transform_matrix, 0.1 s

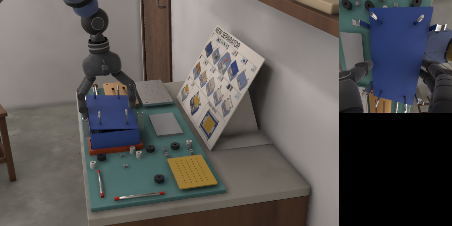R 615 27 96, 8 1 -100, -100 -5 -8, 118, tips 0 -70 176, 15 71 177, -15 71 177. Base. Camera 580 -1284 650, 15 90 -41, 98 -18 -2
matrix: 0.050 -0.996 0.075 0.615 -0.999 -0.050 0.008 0.027 -0.005 -0.075 -0.997 0.096; gripper: 0.118; thumb: 0.000 -0.070 0.176; index: 0.015 0.071 0.177; middle: -0.015 0.071 0.177
base: 0.000 0.000 0.000

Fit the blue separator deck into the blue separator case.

matrix: 0.059 -0.990 0.126 0.617 -0.998 -0.057 0.019 0.031 -0.011 -0.126 -0.992 0.097; gripper: 0.104; thumb: 0.000 -0.071 0.176; index: 0.015 0.066 0.178; middle: -0.015 0.067 0.178
